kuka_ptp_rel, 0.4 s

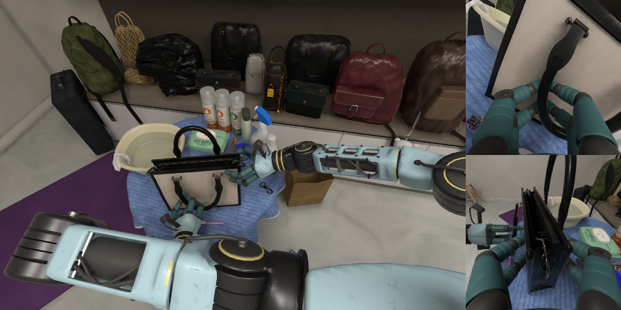R joints 87 -21 -123 54 27 21 161, 415 343 686, -7 92 -38, 100 7 0, 45, tips 19 -32 130, 19 30 130, -19 33 131, -19 -34 131. L joints 39 97 -119 123 -64 -78 -88, 317 475 596, 91 34 -22, 40 -75 52, 0, tips 19 8 129, 19 -5 128, -19 -6 128, -19 6 129. Torso joints 439. Camera 25 210 1265, 59 20 -78, 24 -97 -6

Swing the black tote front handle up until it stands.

R: GRIP(30.8)
L: PTP_REL {A1 -2.46, A2 9.72, A3 2.68, A4 1.64, A5 -11.65, A6 14.82, A7 8.73}
L: GRIP(10.0)
L: SET_thumb({thumb_x 0.0, thumb_y 7.9, thumb_z 3.3})
L: SET_index({index_x 0.0, index_y -13.4, index_z 5.4})
L: SET_middle({middle_x 0.0, middle_y -13.5, middle_z 6.0})
L: SET_ring({ring_x 0.0, ring_y 13.9, ring_z 5.7})
